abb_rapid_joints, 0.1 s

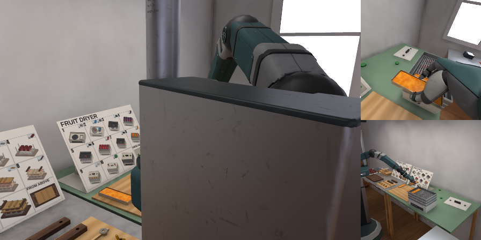R joints -53 63 62 9 41, 504 651 235, -17 44 -88, 93 36 0, 26, tips 15 18 124, 15 73 125, 6 45 63. Torso joints 832. Base. Camera -316 -163 548, 64 73 -26, 76 -65 2
MoveAbsJ [-53.3,63.2,62.0,9.5,41.4], vmax, fine, tool0;
g_MoveTo 25.9;
Set_thumb [14.9,18.1,124.3];
Set_index [15.0,73.3,125.3];
Set_middle [6.3,44.6,63.1];
Set_torso [831.8];
Set_base [0.0,0.0,0.0];

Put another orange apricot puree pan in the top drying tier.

MoveAbsJ [-53.3,63.0,62.3,9.4,41.4], vmax, fine, tool0;
g_MoveTo 10.9;
Set_thumb [16.2,35.9,121.2];
Set_index [17.1,55.5,121.3];
Set_middle [6.3,44.7,63.1];
Set_base [57.9,0.5,1.0];
